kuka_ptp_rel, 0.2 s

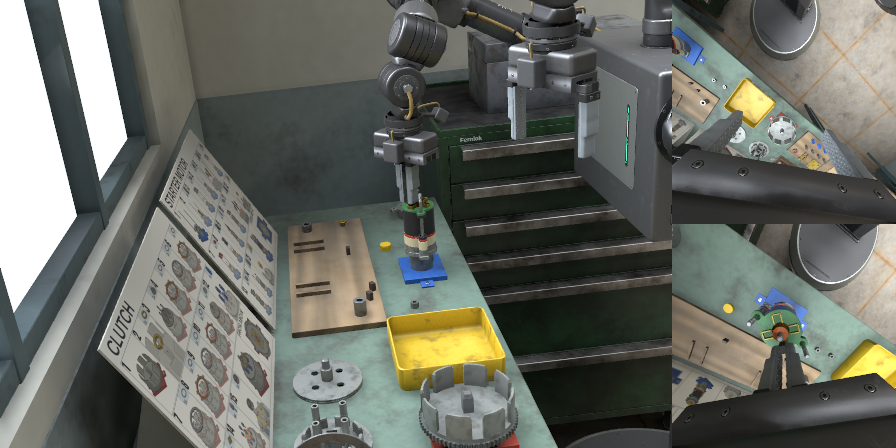R joints 121 12 -109 109 -68 25 142, 470 -84 964, 0 0 -100, -70 71 0, 7. L joints 162 41 -113 130 -78 58 -157, 320 271 1160, 0 0 -100, -47 88 0, 110. Torso joints 636. Base. Camera 638 1266 1490, -2 -92 -39, -99 6 -10

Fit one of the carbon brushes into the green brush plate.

R: PTP_REL {A1 0.01, A2 -0.01, A3 -0.02, A4 -0.22, A5 -0.06, A6 0.13, A7 -0.21}
R: GRIP(0.0)
L: PTP_REL {A1 -0.13, A2 -0.06, A3 -0.08, A4 -0.10, A5 0.00, A6 -0.11, A7 -0.10}
